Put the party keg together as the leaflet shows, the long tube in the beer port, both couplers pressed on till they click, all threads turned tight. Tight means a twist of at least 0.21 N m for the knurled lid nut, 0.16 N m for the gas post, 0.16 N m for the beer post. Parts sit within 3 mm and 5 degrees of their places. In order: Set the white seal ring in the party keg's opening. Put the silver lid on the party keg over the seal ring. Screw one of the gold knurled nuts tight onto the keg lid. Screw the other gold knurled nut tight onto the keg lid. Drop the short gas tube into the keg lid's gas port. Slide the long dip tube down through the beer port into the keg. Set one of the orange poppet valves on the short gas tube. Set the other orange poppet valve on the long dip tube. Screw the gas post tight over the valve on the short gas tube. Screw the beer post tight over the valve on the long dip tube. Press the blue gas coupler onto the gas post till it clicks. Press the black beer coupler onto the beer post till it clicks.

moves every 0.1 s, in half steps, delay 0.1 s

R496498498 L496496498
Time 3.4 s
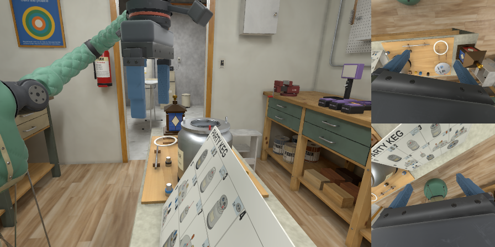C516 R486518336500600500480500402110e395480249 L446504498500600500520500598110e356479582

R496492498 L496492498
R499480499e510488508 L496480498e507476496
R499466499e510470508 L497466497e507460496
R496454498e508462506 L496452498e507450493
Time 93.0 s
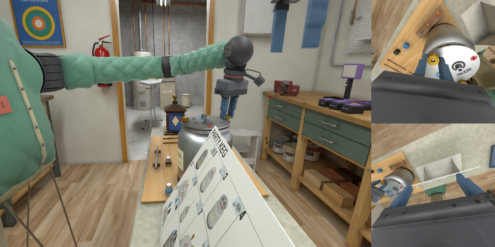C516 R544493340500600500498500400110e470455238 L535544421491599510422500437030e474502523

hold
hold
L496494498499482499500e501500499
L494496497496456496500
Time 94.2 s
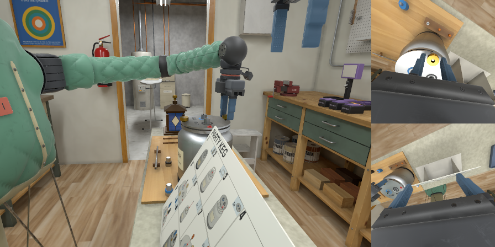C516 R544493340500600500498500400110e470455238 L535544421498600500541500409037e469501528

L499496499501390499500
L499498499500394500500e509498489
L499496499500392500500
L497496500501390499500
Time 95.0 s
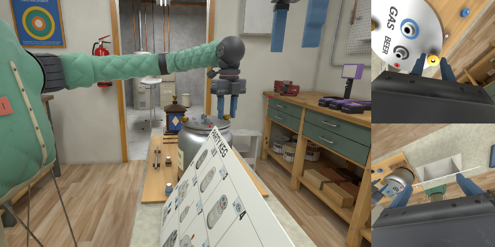C516 R544493340500600500498500400110e470455238 L535544421500600500587500550037e469498528

L499496499500392500500e509496489
L496498498500394500500
L496496498500392500500e506500495
L497494497500392500500
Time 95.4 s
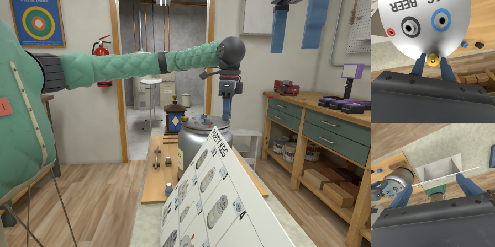C516 R544494340500600500498500400110e470456238 L535544421500600500522500598037e469497528

L499496499500392500500e509494489
L499498499500390500500
L499496499501390499500
L497496497501390499500e507498493
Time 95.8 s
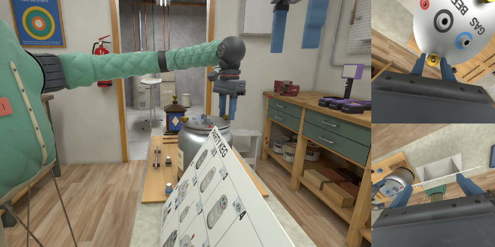C516 R544494340500600500498500400110e470455238 L535544421500600500442500582037e468495528

L497498497500390500500
L497496500500398500500e508492490
L497496500501416499500
L499496499501440499463
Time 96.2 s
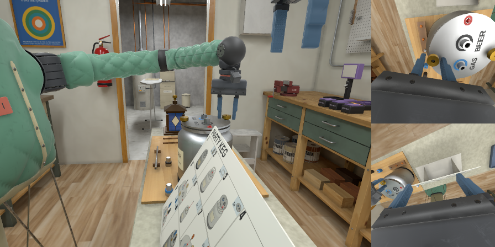C516 R544493340500600500498500400110e470455238 L535544421499600500401499513037e468493528

L497498497500470500500
L497498497500490500500
hold
L499496499500508500500
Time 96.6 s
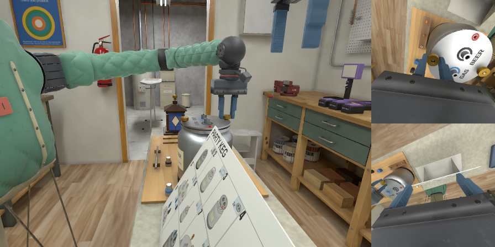C516 R544493340500600500498500400110e470455238 L535544421500600500401500484028e468493528

L499496499500532500500
L499496499500560500500
L499496499500586500500e509508492
L499496499499600501500
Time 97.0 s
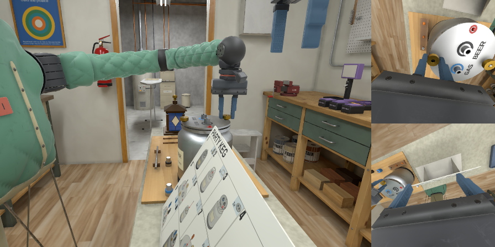C516 R544493340500600500498500400110e470455238 L535544421500600500400500509028e468494528

L499496499499606501500e509510492
L499496499500608500500
L499496499500608500500
L499496499499610501500e509514495
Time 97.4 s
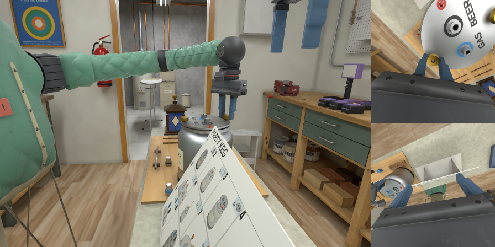C516 R544493340500600500498500400110e470456238 L535544421500600500437500577028e468495528

L499496499500608500500
L499498499500610500500e510512491
L499498499500610500500
L499498499500608500500e509510492
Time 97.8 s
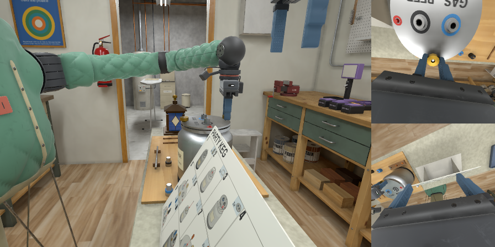C516 R544493340500600500498500400110e470455238 L535544421500600500516500599028e469497528

L499498499499608501500
L497498497499610501500e509510492
L497498497500608500500
L497498497500608500500
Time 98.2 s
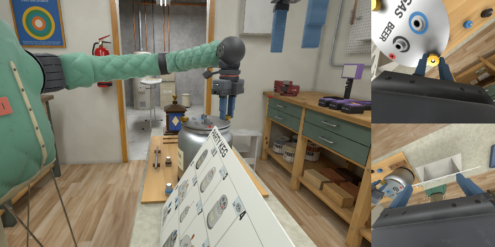C516 R544493340500600500498500400110e470455238 L535544421500600500584500555028e469498528

L497498497499608501500e509512492
L497498497499610501500
L497498497499610501500e509512492
L497498497500608500500
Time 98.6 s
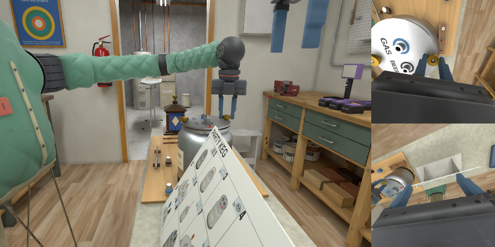C516 R544493340500600500498500400110e470455238 L535544421500600500597500475028e469500528

L497498497500606500500e507506493
L497498497499608501500
L497498497500608500500
L497498497500608500500e509512492
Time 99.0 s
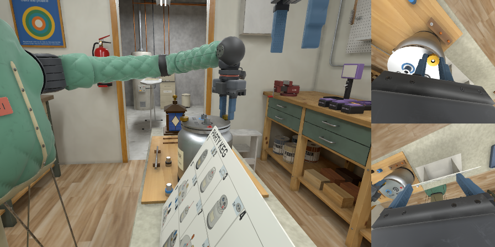C516 R544493340500600500498500400110e470455238 L535544421500600500547500412028e469500528

L497498497500608500500
L497498497500608500500
L496498498501606501500e509510492
L496498498500590500500
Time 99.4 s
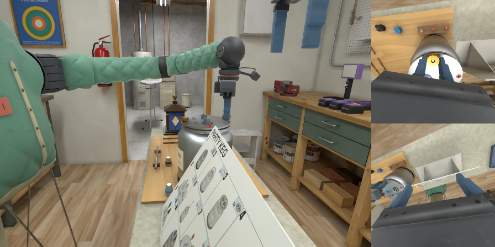C516 R544493340500600500498500400110e470455238 L535544421500600500467500406028e469502528

L496498498500568500500
L496498498501538501500
hold
hold
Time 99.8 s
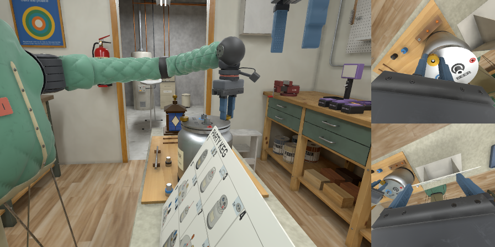C516 R544493340500600500498500400110e470455238 L535544421500600500424500435028e469503528

hold
L496496498500498500510
L496496498500498500509
hold
hold
